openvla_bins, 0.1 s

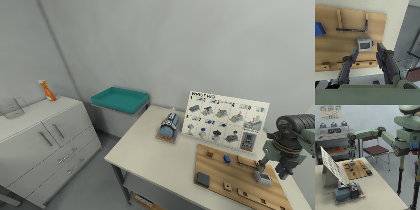R 475 274 440, 18 86 48, 93 1 -36, 50. Base. Camera 1360, 0 -85 -53

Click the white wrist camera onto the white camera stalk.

128 129 128 124 104 118 106 128 128 128
